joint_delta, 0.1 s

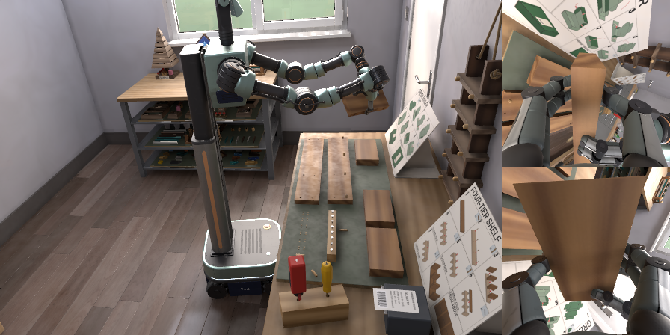R joints 60 -5 48 43 -105 -88, 655 -15 1063, -9 68 -72, -22 69 68, 93, tips 0 -57 145, 12 53 147, -12 53 147. L joints 59 -5 50 40 -88 120, 722 30 1068, 21 -70 -68, 25 -63 73, 26, tips 0 22 145, 12 -21 146, -12 -21 146. Torso joints 752. Base. Camera 214 -1759 1784, -6 86 -51, 100 1 -10

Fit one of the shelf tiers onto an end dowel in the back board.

R496501510502497505485t500542494i500466496m500467496 L496499511500496503485t500466482i500526489m500526489 B498456447
